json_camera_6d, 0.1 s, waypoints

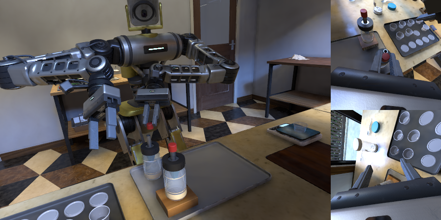R -150 71 488, 16 89 -43, -68 41 61, 72. L -49 39 656, -9 84 -54, -98 2 19, 20. Base. Camera 429, -8 -94 -33
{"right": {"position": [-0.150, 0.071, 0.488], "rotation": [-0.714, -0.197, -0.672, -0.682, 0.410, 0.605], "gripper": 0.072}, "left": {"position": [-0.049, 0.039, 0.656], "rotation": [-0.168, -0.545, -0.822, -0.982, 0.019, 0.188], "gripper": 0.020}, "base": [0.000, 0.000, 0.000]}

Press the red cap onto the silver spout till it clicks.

{"right": {"position": [-0.151, 0.071, 0.488], "rotation": [-0.714, -0.198, -0.672, -0.683, 0.409, 0.605], "gripper": 0.072}, "left": {"position": [-0.050, 0.041, 0.651], "rotation": [-0.168, -0.544, -0.822, -0.982, 0.019, 0.188], "gripper": 0.000}, "base": [0.000, 0.000, 0.000]}
